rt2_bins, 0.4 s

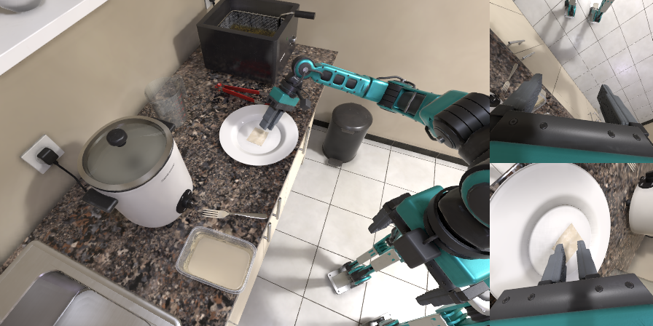R 319 -583 55, 62 17 -77, 74 20 64, 22. L 342 -61 313, 0 0 -100, 0 100 0, 94. Camera 565 -45 709, -16 -54 -83, -93 36 -6

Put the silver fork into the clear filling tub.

0 130 148 145 130 129 123 184 128 128 128 128 128 128 0
